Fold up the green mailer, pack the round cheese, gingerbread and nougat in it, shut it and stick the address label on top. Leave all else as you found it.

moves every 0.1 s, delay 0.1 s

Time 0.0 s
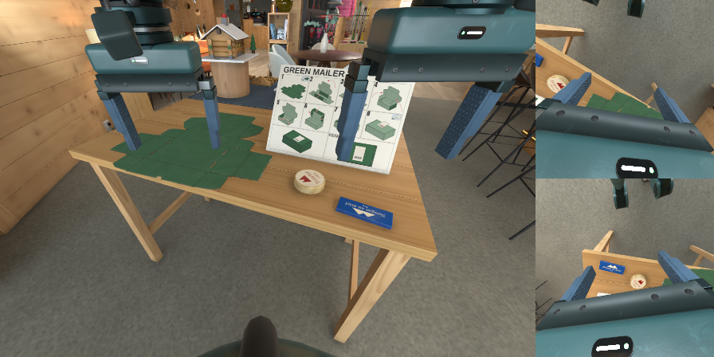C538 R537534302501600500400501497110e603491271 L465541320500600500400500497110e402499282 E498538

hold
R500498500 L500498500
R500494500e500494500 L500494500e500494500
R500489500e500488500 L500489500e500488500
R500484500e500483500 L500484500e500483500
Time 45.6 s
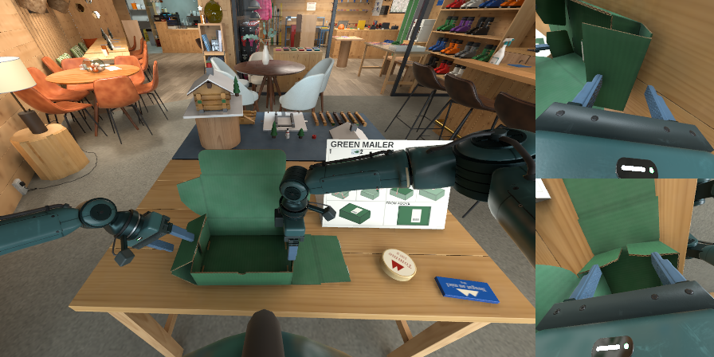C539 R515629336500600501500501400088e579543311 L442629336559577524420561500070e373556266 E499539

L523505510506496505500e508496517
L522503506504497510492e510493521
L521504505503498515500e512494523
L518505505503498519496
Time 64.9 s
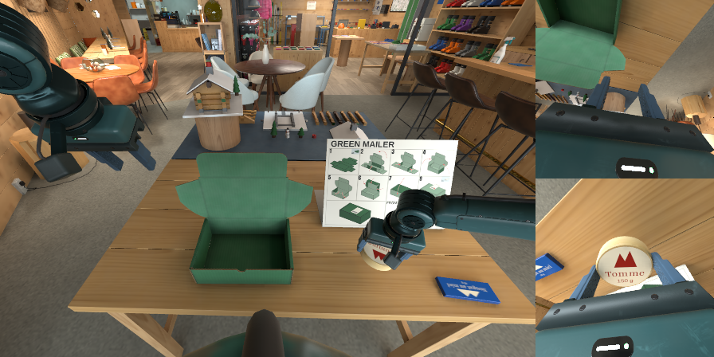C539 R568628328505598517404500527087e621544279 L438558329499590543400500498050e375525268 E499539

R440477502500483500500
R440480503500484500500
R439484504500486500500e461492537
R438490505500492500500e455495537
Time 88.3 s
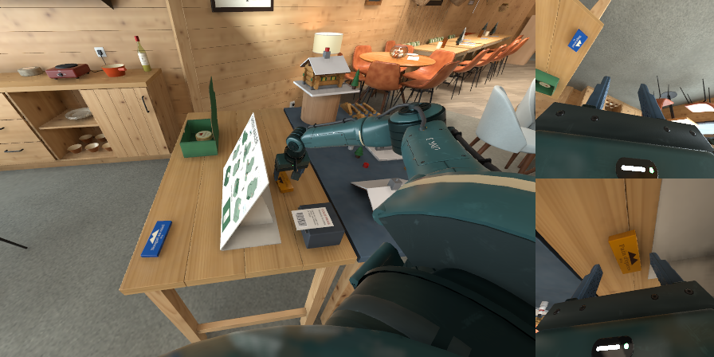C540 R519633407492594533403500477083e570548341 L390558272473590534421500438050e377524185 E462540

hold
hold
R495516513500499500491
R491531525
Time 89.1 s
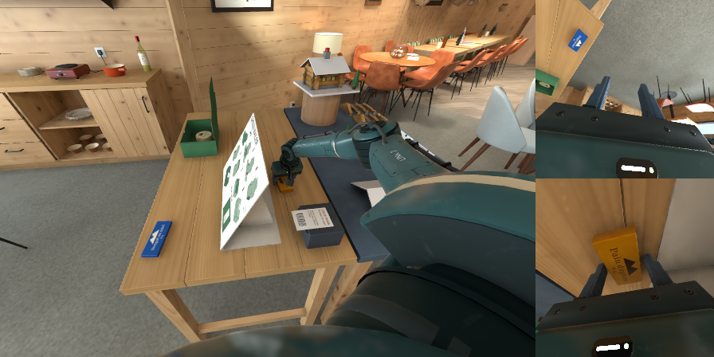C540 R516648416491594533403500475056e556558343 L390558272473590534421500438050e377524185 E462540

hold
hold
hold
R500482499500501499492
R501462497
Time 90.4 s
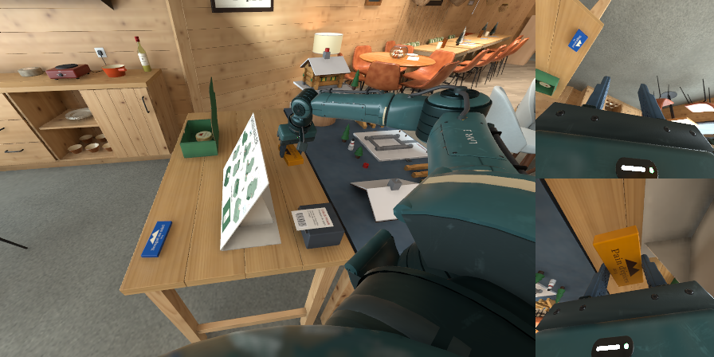C540 R521597403491594534404500474054e583538335 L390558272473590534421500438050e377524185 E462540

R507438478499498500500
R506439476499498500500
R501444469499496499500
R494452460499493499500
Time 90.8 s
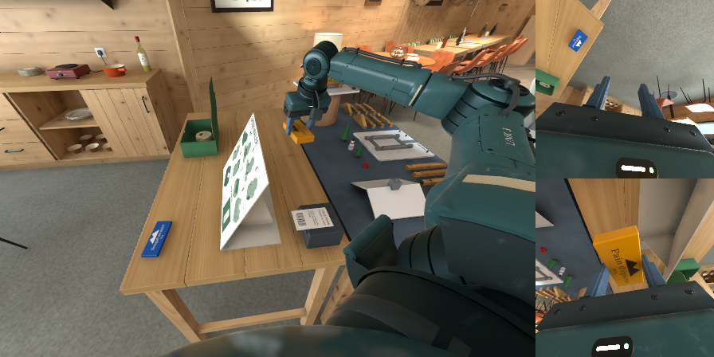C540 R524571393490594533404500471054e588534330 L390558272473590534421500438050e377524185 E462540

R485466450500489500500
R478481445500486500500
R469492443499483499500
R462498446499483499500e490489506
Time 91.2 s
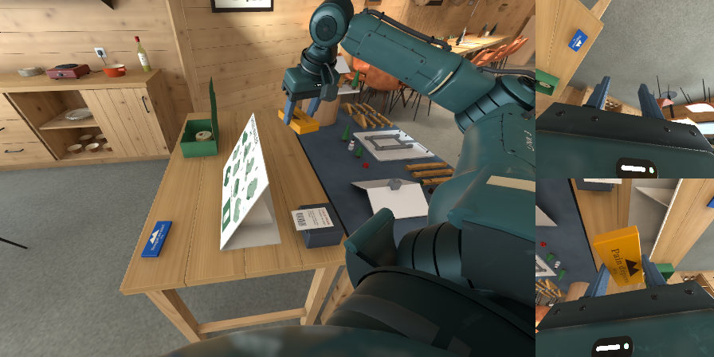C540 R516558371485594532411501455054e589533329 L390558272473590534421500438050e377524185 E462540

R454500453499487500500e479483512
R448500460499492500500e466479518
R443501468499495500500e456476520
R443501476500496500500
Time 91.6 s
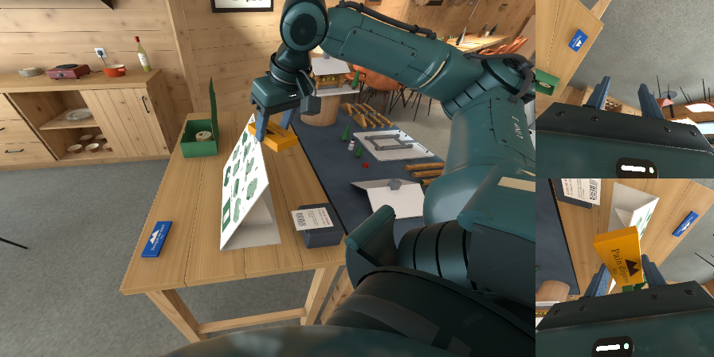C540 R495558352480594528420501441054e576524336 L390558272473590534421500438050e377524185 E462540

R463500486
hold
hold
R501500500
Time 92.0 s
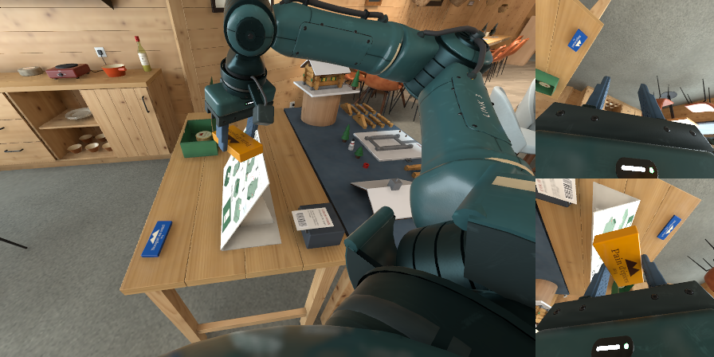C540 R483558347480594528421501438054e567520339 L390558272473590534421500438050e377524185 E462540

E503500
E519499
E548498
E582498
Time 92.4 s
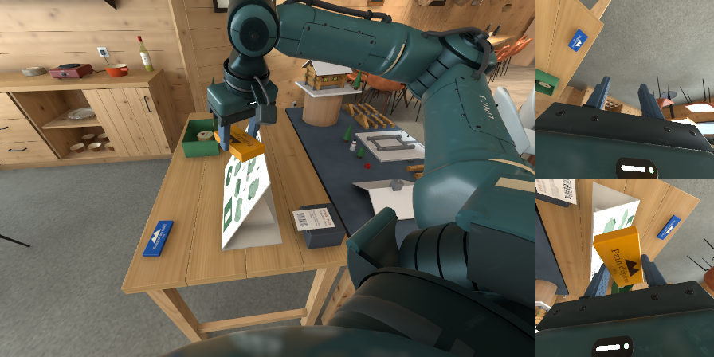C540 R488558348481594528419501442054e572521336 L392558277475590535419500441050e375524190 E464540

E606497
E613497
E601497
E571498
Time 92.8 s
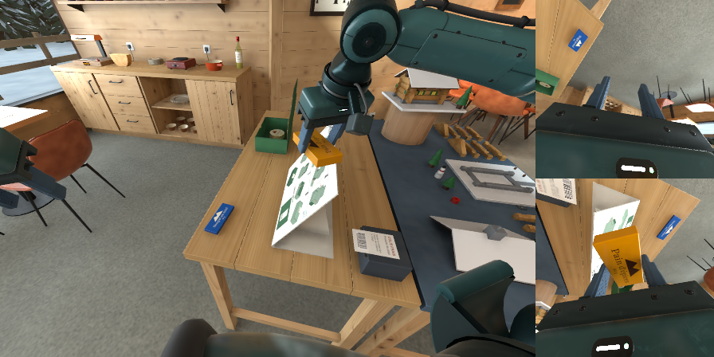C539 R539558342494594534402501481054e610521296 L422558317492590543402500481050e371525246 E489539

hold
hold
hold
hold
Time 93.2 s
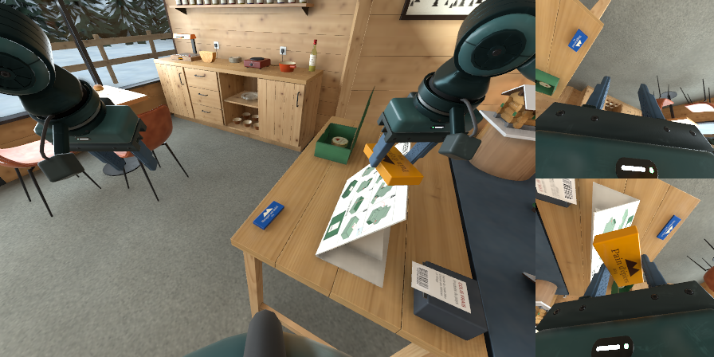C539 R559559332501594534400501500054e620521274 L440558330500590543400500499050e376525270 E500539

hold
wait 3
B500502498
B500504496
B499505495
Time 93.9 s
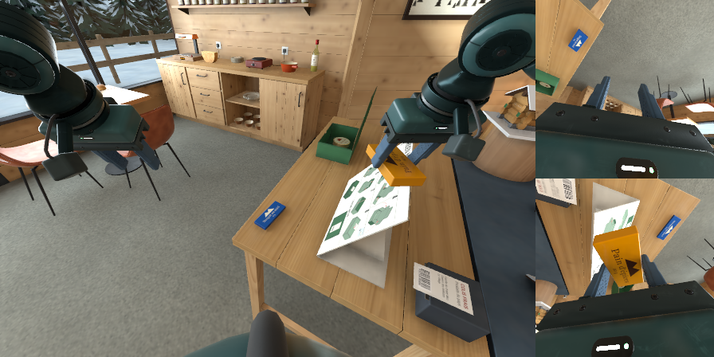C539 R559559332501594534400501500054e620521274 L440558330500590543400500500050e376525270 E500539

B499506493
B499508491
B499510490
B498512488
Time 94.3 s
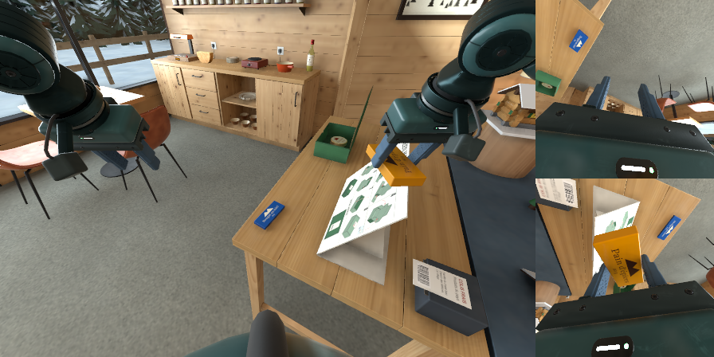C539 R559559332501594534400501500054e620521274 L440558330500590543400500500050e376525270 E500539

B498513486
B498515485
B498516484
B498518482
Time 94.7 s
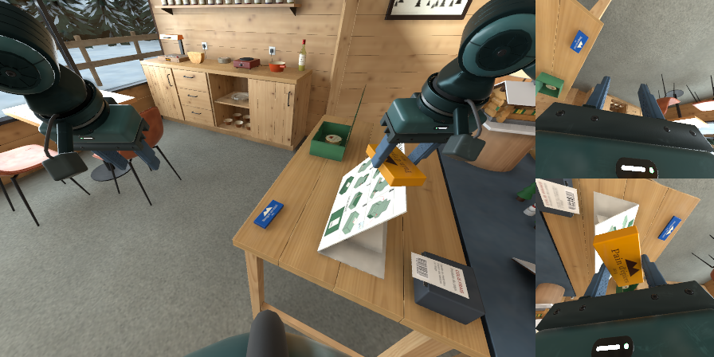C539 R559559332501594534400501500054e620521274 L440558330500590543400500500050e376525270 E500539

B498519480
B498521478
B497522477
B497524475
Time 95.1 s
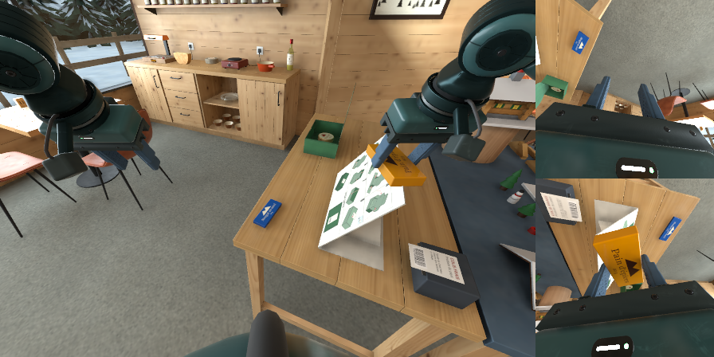C539 R559559332501594534400501500054e620521274 L440558330500590543400500500050e376525270 E500539

B497524474
B497526473
B497527472
B497529471
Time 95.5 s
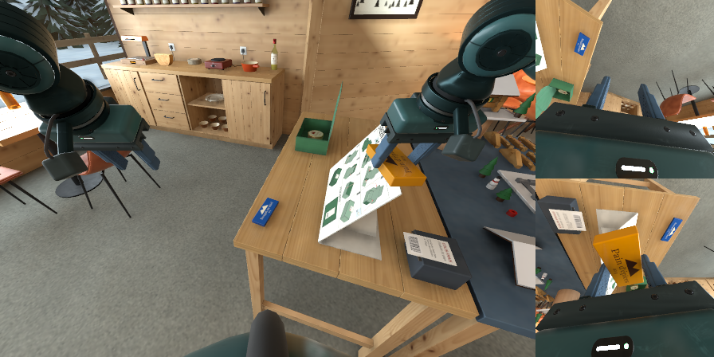C539 R559559332501594534400501500054e620521274 L440558330500590543400500500050e376525270 E500539

B497530469
B497530468
B497532466
B496533466
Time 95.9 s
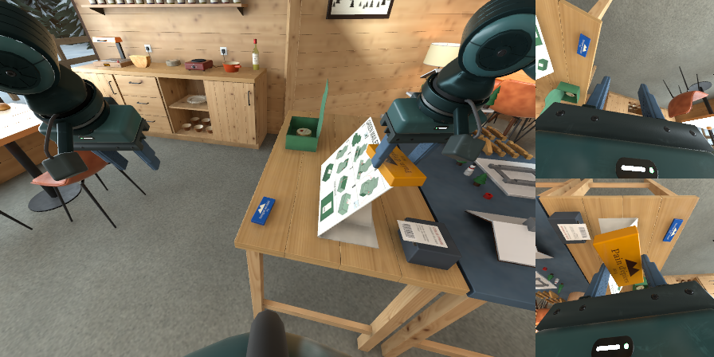C539 R559559332501594534400501500054e620521274 L440558330500590543400500500050e376525270 E500539

B496534465
B496535464
B497536463
B497536462
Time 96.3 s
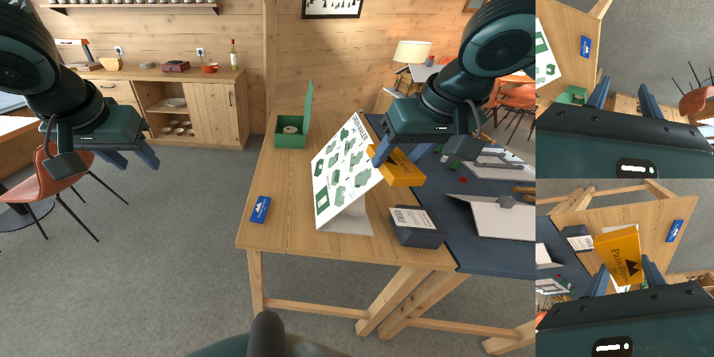C539 R559559332501594534400501500054e620521274 L440558330500590543400500500050e376525270 E500539

B496537461
B496537461
B496538460
B496539459
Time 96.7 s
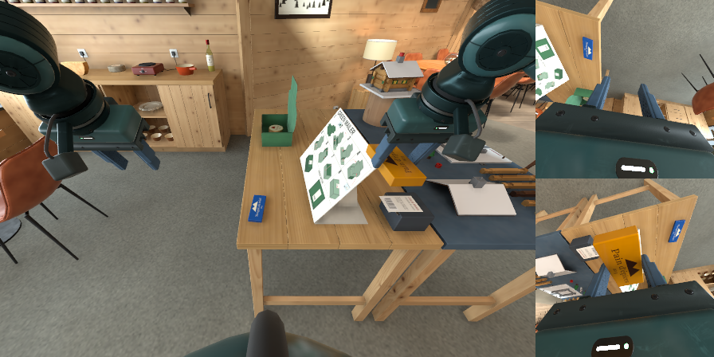C539 R559559332501594534400501500054e620521274 L440558330500590543400500500050e376525270 E500539

B496540459
B496540459
B496540459
B496540458
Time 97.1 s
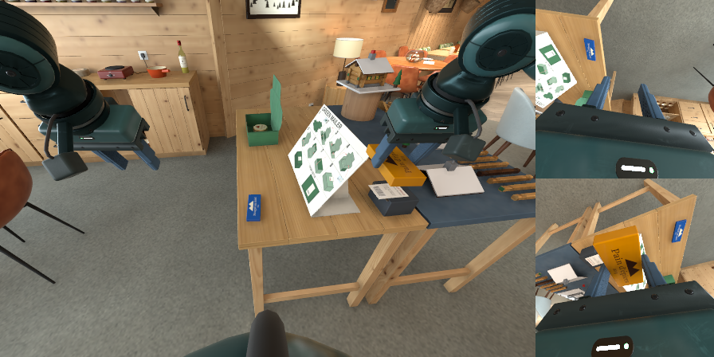C539 R559559332501594534400501500054e620521274 L440558330500590543400500500050e376525270 E500539

B496540458
B496540458
B496541457
B496541458
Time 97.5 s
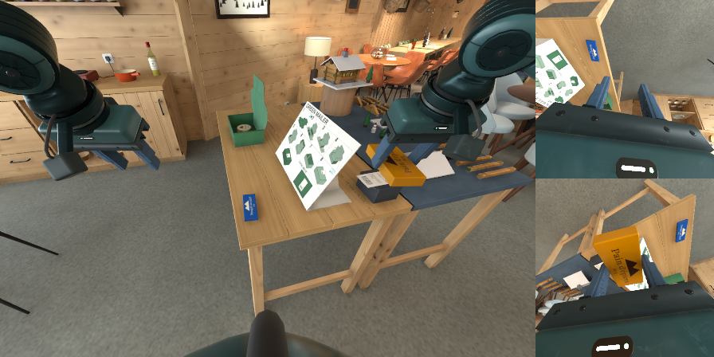C539 R559559332501594534400501500054e620521274 L440558330500590543400500500050e376525270 E500539

B496541458
B496541458
B496540458
B496540458
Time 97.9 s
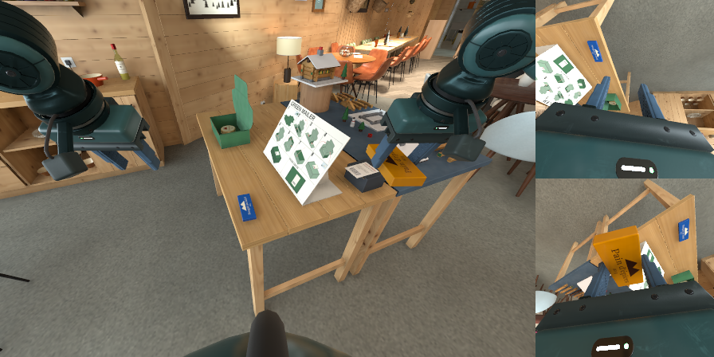C539 R559559332501594534400501500054e621521274 L440558330500590543400500500050e376525270 E500539

B496540458
B496540459
B496539460
B496538461
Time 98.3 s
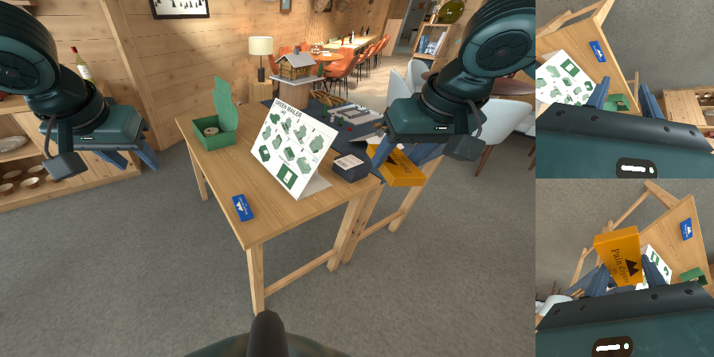C539 R559559332501594534400501500054e621521274 L440558330500590543400500500050e376525270 E500539

B496537461
B496537461
B497536462
B497536463
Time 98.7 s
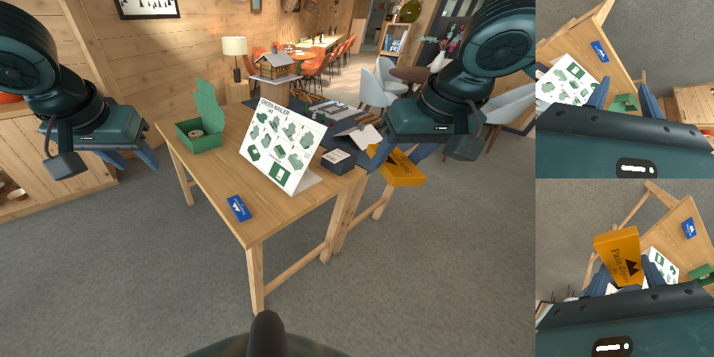C539 R559559332501594534400501500054e621521274 L440558330500590543400500500050e376525270 E500539

B496535464
B496534464
B497533466
B497532467
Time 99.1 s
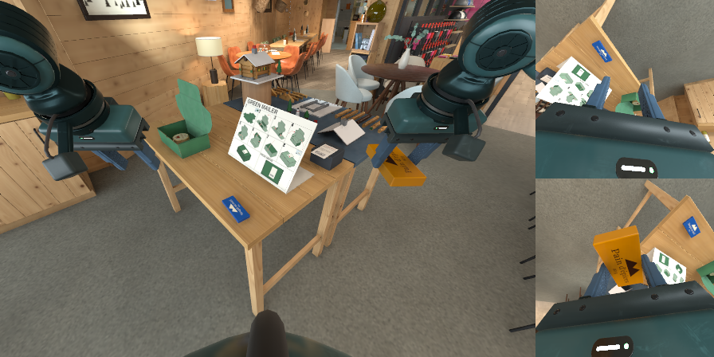C539 R559559332501594534400501500054e620521274 L440558330500590543400500500050e376525270 E500539

B496531468
B496529469
B497528470
B497527472
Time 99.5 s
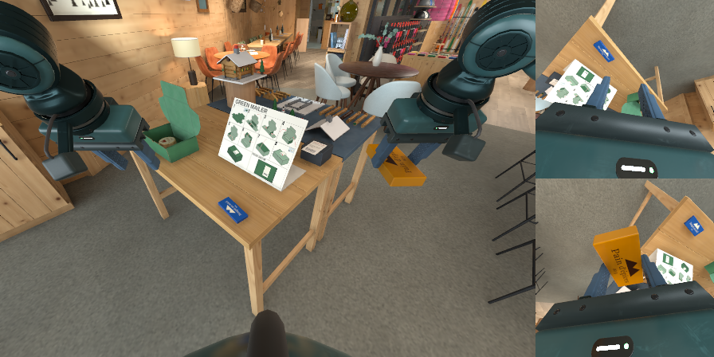C539 R559558332501594534400501500054e621521274 L440558330500590543400500500050e376525271 E500539

B497526473
B497525474
B498523476
B498522477
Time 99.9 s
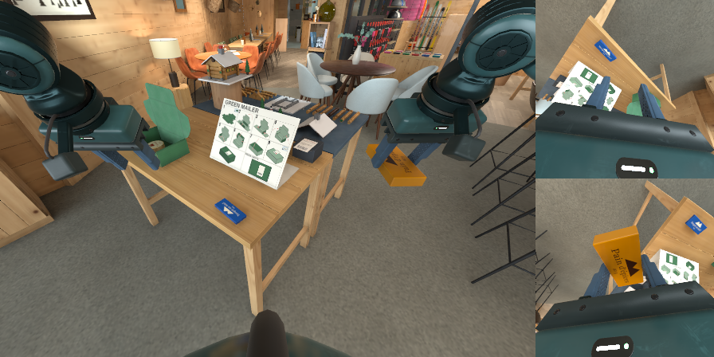C539 R559559332501594534400501500054e621521274 L440558330500590543400500500050e376525270 E500539

B498521479
B497519480
B497518482
B498516483
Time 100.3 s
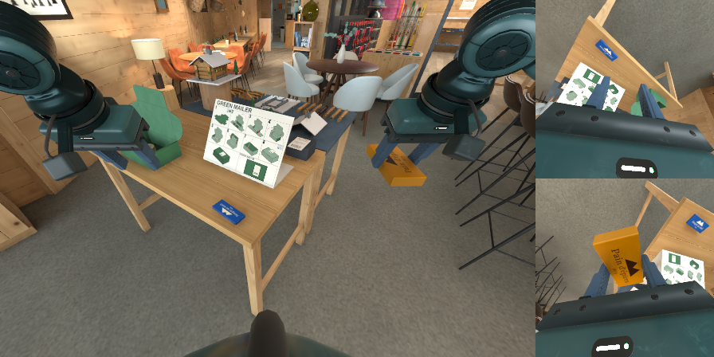C539 R559559332501594534400501500054e620521274 L440558330500590543400500500050e376525270 E500539

B499514485
B499513486
B498512488
B498510490
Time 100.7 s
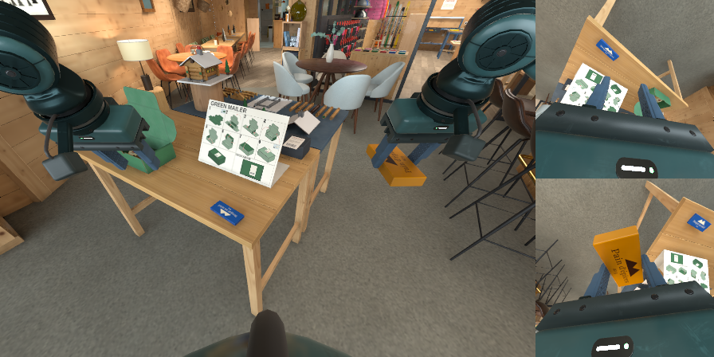C539 R559559332501594534400501500054e621521274 L440558330500590543400500500050e376525270 E500539

B499508492
B499506493
B499505494
B500503496
